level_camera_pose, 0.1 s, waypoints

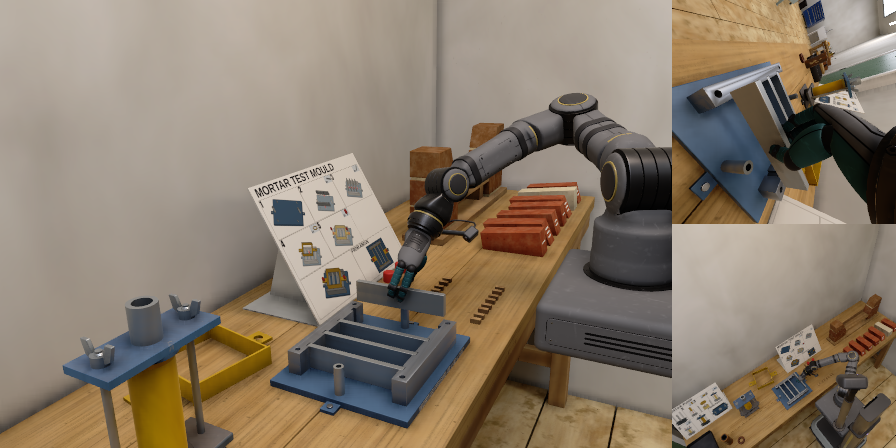R 97 415 946, -31 94 12, -45 -4 -89, 5, tips 16 32 102, 20 50 104, 5 49 102. Base. Camera 508, -1 29 96, 100 4 0
R524604486469594512455496411005t500500500i500500500m500500500 B500500500

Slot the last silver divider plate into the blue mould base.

R522604484468594511455495411000t501517492i498491497m500492496 B500501500
